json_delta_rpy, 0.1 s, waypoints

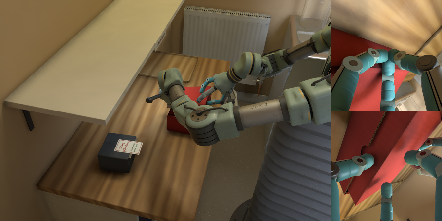R 484 10 117, 61 13 -78, 76 17 63, 50, tips 0 -28 145, 31 18 147, -31 18 147. L 623 41 79, 26 -53 -81, 94 -5 33, 0, tips 0 10 146, 6 -2 147, -7 -1 145. Base. Camera 151 979 886, 36 -68 -64, -88 -47 1

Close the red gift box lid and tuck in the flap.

{"right": {"position": {"x": -12.5, "y": -2.1, "z": -12.0}, "rotation": {"roll": -0.2, "pitch": 0.0, "yaw": -0.7}, "grip": 0.39, "thumb": {"thumb_x": 0.0, "thumb_y": -7.4, "thumb_z": 1.3}, "index": {"index_x": -0.2, "index_y": 0.0, "index_z": -0.1}, "middle": {"middle_x": 0.2, "middle_y": -0.5, "middle_z": 0.0}}, "left": {"position": {"x": -1.6, "y": -0.8, "z": -1.4}, "rotation": {"roll": 0.2, "pitch": 0.0, "yaw": 0.2}, "thumb": {"thumb_x": 0.0, "thumb_y": -2.6, "thumb_z": -0.9}, "index": {"index_x": -4.9, "index_y": 0.8, "index_z": -2.1}, "middle": {"middle_x": 3.5, "middle_y": -2.1, "middle_z": -0.7}}, "base": {"forward": 0.0, "left": 0.2, "turn_left": 0.0}}
